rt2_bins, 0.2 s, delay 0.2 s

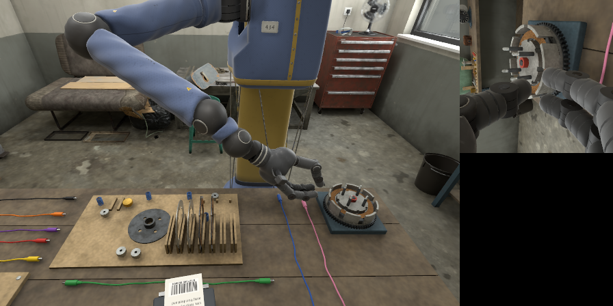R 717 44 119, 0 85 -53, 5 -53 -85, 9, tips 0 -16 176, 15 15 178, -15 15 178. Base. Camera 1229 -190 579, -82 -1 -57, -2 100 1

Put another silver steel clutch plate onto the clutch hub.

0 133 92 137 111 117 124 240 128 128 128 128 128 128 128 128 128 128 128 128
